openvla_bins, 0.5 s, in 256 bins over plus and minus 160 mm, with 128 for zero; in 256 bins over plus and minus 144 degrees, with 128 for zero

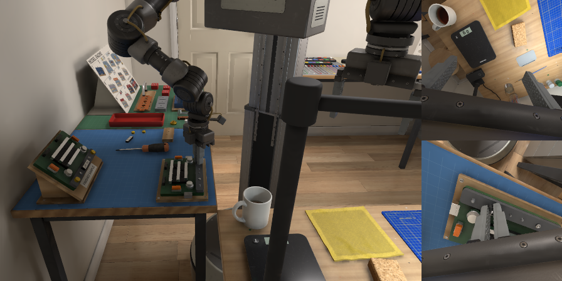R -42 65 1032, -1 88 47, 64 37 -67, 8. L 295 -41 572, -2 88 47, 81 29 -51, 110. Camera 590, 2 -88 -47

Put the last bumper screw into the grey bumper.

131 129 127 128 128 128 0 128 128 128 128 128 128 255
